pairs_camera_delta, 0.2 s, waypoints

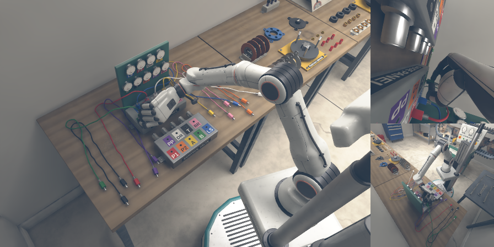R -199 -35 1217, -90 12 42, -17 78 -60, 1, tips 24 50 155, 26 80 157, 9 64 89, -14 61 79, -32 59 72. Base. Camera 1059, 5 -57 -82

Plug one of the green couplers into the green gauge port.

position x=+3 y=+5 z=+7 rotation rx=-0.2 ry=+0.3 rz=-0.2 grip=-1 thumb thumb_x=+5 thumb_y=+26 thumb_z=-15 index index_x=+5 index_y=-24 index_z=-16 middle middle_x=+0 middle_y=+0 middle_z=-1 ring ring_x=+0 ring_y=+0 ring_z=-1 little little_x=+0 little_y=+0 little_z=+0 | base forward=+0 left=+0 turn_left=+0.0
